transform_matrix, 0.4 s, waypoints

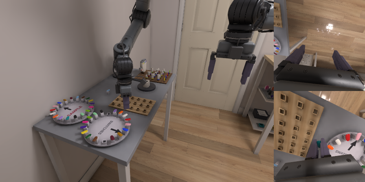R 214 -297 57, 0 0 -100, 85 53 0, 13. L 202 100 265, 0 0 -100, 0 100 0, 94. Base. Camera 772 13 477, -81 -36 -47, -40 92 -2
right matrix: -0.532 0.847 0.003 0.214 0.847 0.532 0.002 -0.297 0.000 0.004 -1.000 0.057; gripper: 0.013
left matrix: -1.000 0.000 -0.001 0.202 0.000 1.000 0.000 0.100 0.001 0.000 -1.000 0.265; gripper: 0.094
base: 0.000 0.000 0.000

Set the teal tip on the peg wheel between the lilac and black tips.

right matrix: -0.816 0.578 -0.004 0.230 0.578 0.816 0.001 -0.317 0.004 -0.002 -1.000 0.084; gripper: 0.000
left matrix: -1.000 0.000 0.000 0.202 0.000 1.000 0.000 0.100 0.000 0.000 -1.000 0.264
